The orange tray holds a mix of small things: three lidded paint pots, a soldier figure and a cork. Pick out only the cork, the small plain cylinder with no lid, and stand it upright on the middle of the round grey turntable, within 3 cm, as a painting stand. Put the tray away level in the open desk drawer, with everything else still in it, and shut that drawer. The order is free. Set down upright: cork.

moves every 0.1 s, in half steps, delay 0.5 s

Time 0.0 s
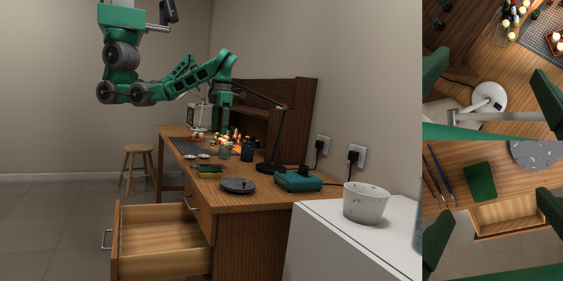C511 R507540502500600500529500404104e427512537 L489503752554579471426528439104e406508711

hold
L498498496500498500500
L495498491498494498500
L492494481496486497500
L484488470491478495500
L479484458489472495500
L476482451489466493500
L475482447489464491500
L473480447489462489500
L473480449489464489500
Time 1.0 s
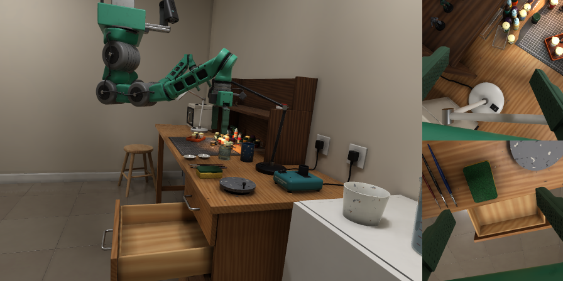C511 R507540502500600500529500404104e427512537 L487502750557578473430528434104e405510710

L473480449489464489500
L477484448487464490500
L483488448487464490500
L491494447483466492500
L497498444481466490500
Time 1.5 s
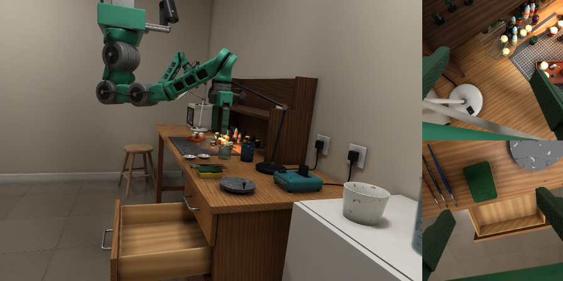C511 R507540502500600500529500404104e427512537 L481497737570570486457525413104e398525700

L501502445481468490500
L503504443480470488500
L505508443482470488500
L507514443485470490500
L515528440488470498500
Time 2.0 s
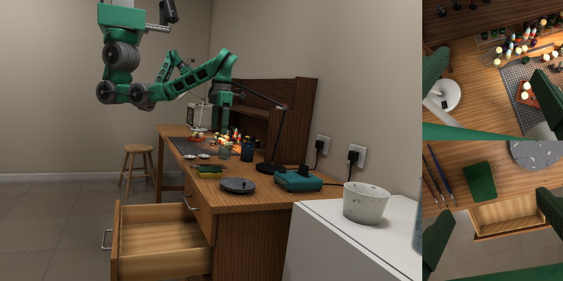C511 R507540502500600500529500404104e427512537 L477494725577564499484517403104e394533691

L520546435491472507500
L528564432492474517500
L531576428493474525500
L533582425492474529500
L533584427492474529500
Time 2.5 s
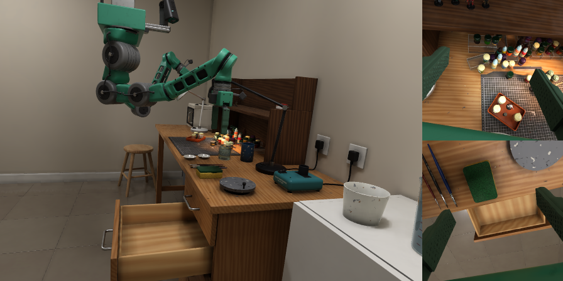C511 R507540502500600500529500404104e427512537 L479497710581558513514502401104e388543676

L526584436491472525500
L518582447491470521500
L503580463492470515500
L493580477494468513500
L486580488493466509500
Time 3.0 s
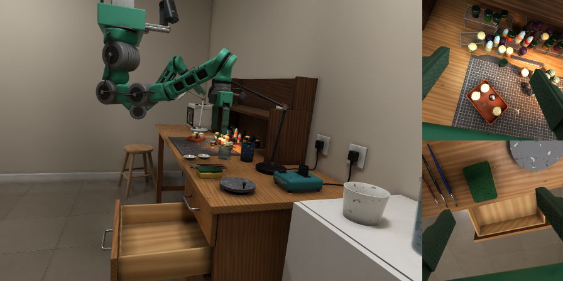C511 R507540502500600500529500404104e427512537 L486515693564573525535501407104e389543666

L485578492493466507500
L483580494493466507500
L481578492493466507500
L483580492493466507500
L483578490493466507500
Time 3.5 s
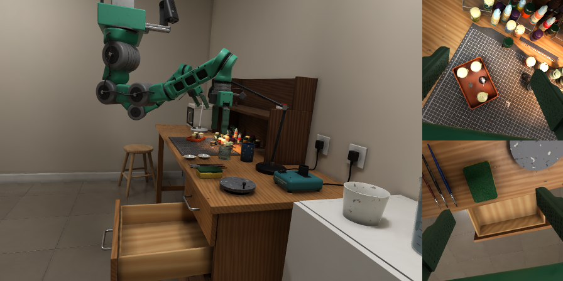C511 R507540502500600500529500404104e427512537 L488533684547582533556501417104e388544662

L483578490493466505500
L483578490491466505500
L483574492493466505500
L485566492492470503500
L489552491494476501500
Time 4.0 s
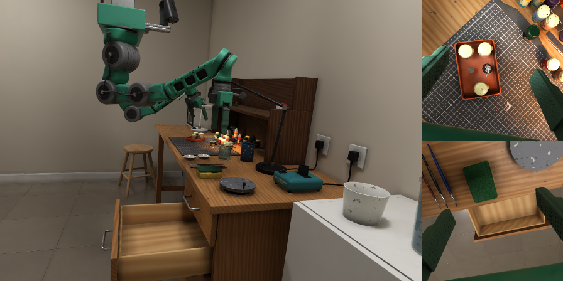C511 R507540502500600500529500404104e427512537 L483552682531586540578500437104e384548661

L491538493494484501500
L498520496
hold
L500502500500500500500
hold
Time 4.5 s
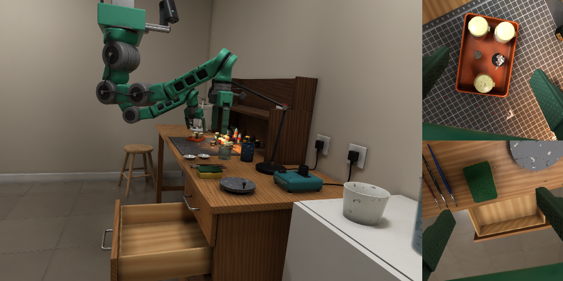C511 R507540502500600500529500404104e427512537 L480570680517590540592500461104e382550661

hold
L500504504
L503510508
L504520516500498502500
L504526520
L505532524
L507534521
